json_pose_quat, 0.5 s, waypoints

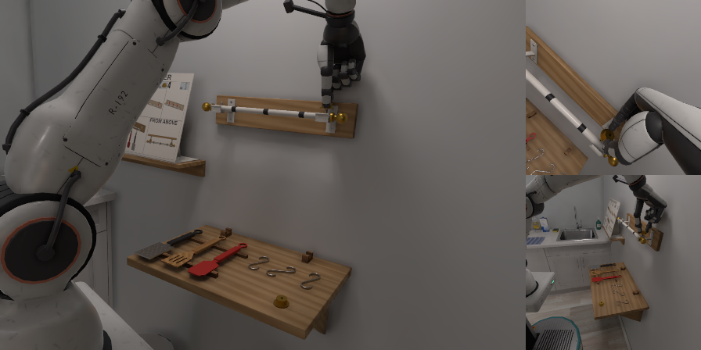R 752 40 472, 0 -1 -100, 92 39 0, 10, tips 21 43 177, 22 84 179, 9 64 89, -14 60 80, -31 59 72. Base. Camera -42 -453 448, 73 65 -20, 67 -74 7
{"arm": {"position": [0.752, 0.040, 0.472], "rotation": [0.003, 0.554, 0.832, -0.002], "gripper": 0.010, "thumb": [0.021, 0.043, 0.177], "index": [0.022, 0.084, 0.179], "middle": [0.009, 0.064, 0.089], "ring": [-0.014, 0.060, 0.080], "little": [-0.031, 0.059, 0.072]}, "base": [0.000, 0.000, 0.000]}

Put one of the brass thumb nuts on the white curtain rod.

{"arm": {"position": [0.752, 0.040, 0.463], "rotation": [0.004, 0.554, 0.832, -0.002], "gripper": 0.000, "thumb": [0.023, 0.058, 0.173], "index": [0.024, 0.069, 0.174], "little": [-0.030, 0.059, 0.073]}}
